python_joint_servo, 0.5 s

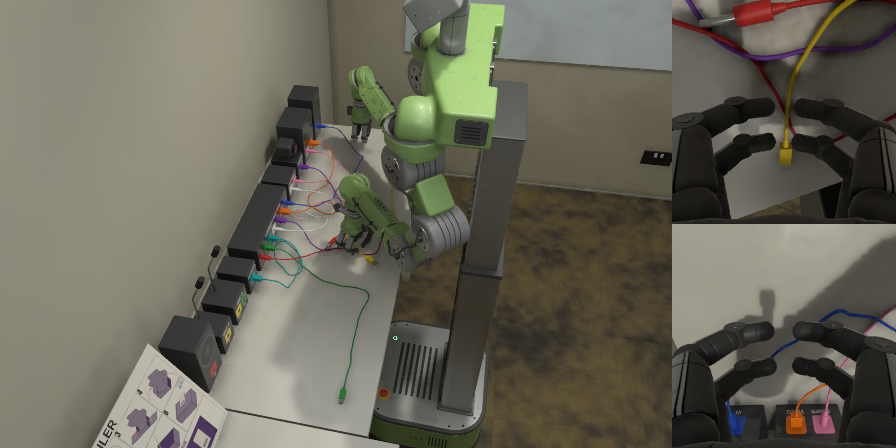R joints 50 -3 39 70 131 134 -10, 356 -522 925, 0 0 -100, -1 100 0, 14, tips 19 -15 131, 18 15 131, -18 15 131, -18 -15 131. L joints -48 -45 66 72 143 112 -111, 270 -14 874, 1 -1 -100, -54 -84 0, 14, tips 18 15 130, 18 -15 131, -18 -15 131, -18 15 131. Torso joints 824. Base. Camera -31 1261 2249, 20 -69 -70, -97 -24 -4
right.servo_j([0.867, -0.056, 0.688, 1.217, 2.278, 2.336, -0.168])
right.gripper.move(0.014)
right.move_thumb(0.019, -0.015, 0.131)
right.move_index(0.018, 0.015, 0.131)
right.move_middle(-0.018, 0.015, 0.131)
right.move_ring(-0.018, -0.015, 0.131)
left.servo_j([-0.842, -0.793, 1.149, 1.264, 2.495, 1.963, -1.945])
left.gripper.move(0.014)
left.move_thumb(0.018, 0.015, 0.130)
left.move_index(0.018, -0.015, 0.131)
left.move_middle(-0.018, -0.015, 0.131)
left.move_ring(-0.018, 0.015, 0.131)
torso.move(0.824)
base.move(0.000, 0.000, 0.000)

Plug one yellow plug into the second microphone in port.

right.servo_j([0.867, -0.055, 0.687, 1.217, 2.279, 2.335, -0.168])
right.gripper.move(0.015)
right.move_thumb(0.019, -0.015, 0.130)
right.move_index(0.018, 0.015, 0.130)
right.move_middle(-0.018, 0.015, 0.130)
right.move_ring(-0.018, -0.015, 0.130)
left.servo_j([-0.886, -0.846, 1.078, 1.332, 2.546, 1.845, -1.855])
left.gripper.move(0.015)
left.move_index(0.018, -0.016, 0.131)
left.move_ring(-0.018, 0.016, 0.131)
